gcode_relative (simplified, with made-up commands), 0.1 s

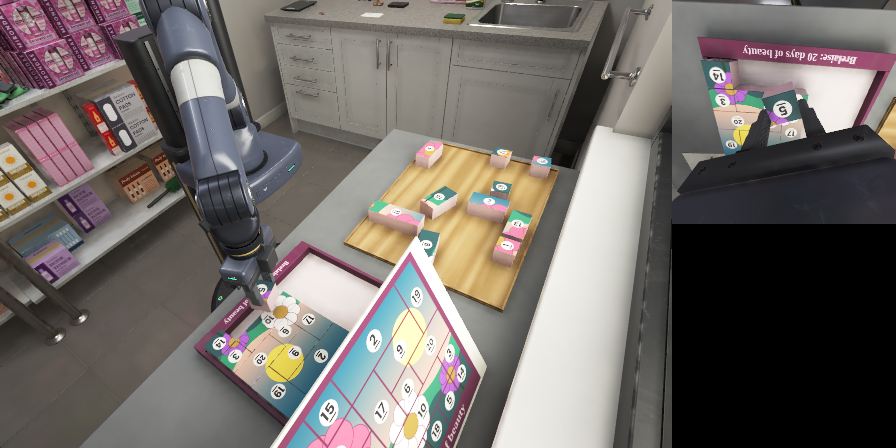R 457 -321 112, -1 0 -100, -32 95 1, 42. Base. Camera 843 -542 653, -46 55 -69, 82 56 -10

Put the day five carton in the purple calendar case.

G91 G1 X-8.1 Y-17.0 Z-2.1 A-0.1 B0.2 C-5.5 S32.4
